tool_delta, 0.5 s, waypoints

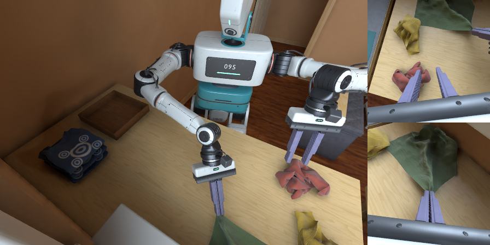R 116 640 231, 15 79 -59, -97 -1 -25, 2. L 359 506 340, -4 96 -28, -99 -1 14, 41. Base. Camera 690, 0 71 70, 100 0 0

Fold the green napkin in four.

R443524456500490501501 L522526518496502511500 B500500500
